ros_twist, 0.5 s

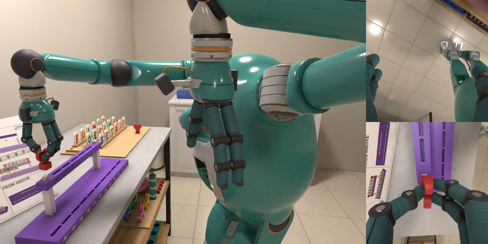R 582 -34 215, -1 0 -100, -89 45 1, 5, tips 0 -10 145, 12 14 146, -12 10 147. L 272 355 325, 0 0 -100, 0 -100 0, 126, tips 0 75 145, 12 -74 147, -12 -74 147. Base. Camera 431 703 488, -31 -91 -27, -95 32 0

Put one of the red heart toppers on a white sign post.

right_twist: {linear: {x: 0.000, y: 0.001, z: -0.018}, angular: {x: 0.00, y: 0.00, z: 0.00}}
right_gripper: {position: 0.000}
right_thumb: {thumb_x: 0.000, thumb_y: 0.000, thumb_z: 0.000}
right_index: {index_x: 0.000, index_y: 0.000, index_z: 0.000}
right_middle: {middle_x: 0.000, middle_y: 0.000, middle_z: 0.000}
left_twist: {linear: {x: 0.000, y: 0.000, z: 0.000}, angular: {x: 0.00, y: 0.00, z: 0.00}}
left_gripper: {position: 0.126}
left_thumb: {thumb_x: 0.000, thumb_y: 0.000, thumb_z: 0.000}
left_index: {index_x: 0.000, index_y: 0.000, index_z: 0.000}
left_middle: {middle_x: 0.000, middle_y: 0.000, middle_z: 0.000}
cmd_vel: {linear: {x: 0.000, y: 0.000}, angular: {z: 0.000}}
